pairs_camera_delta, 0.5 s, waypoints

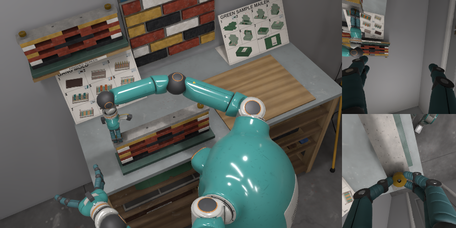R -234 97 1536, 10 65 76, 12 75 -65, 20, tips 0 -20 144, 12 17 146, -12 17 146. L -298 225 1114, -60 -37 71, -76 54 -36, 126, tips 0 75 145, 12 -74 147, -12 -74 147. Base. Camera 1421, -10 -65 -76

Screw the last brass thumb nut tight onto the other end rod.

R: position x=-1 y=+0 z=+0 rotation rx=+6.8 ry=+44.4 rz=+51.9 grip=-14 thumb thumb_x=+0 thumb_y=+30 thumb_z=-16 index index_x=+0 index_y=-25 index_z=-12 middle middle_x=+0 middle_y=-25 middle_z=-12 | L: position x=+0 y=+0 z=+0 | base forward=+0 left=+1 turn_left=+0.0
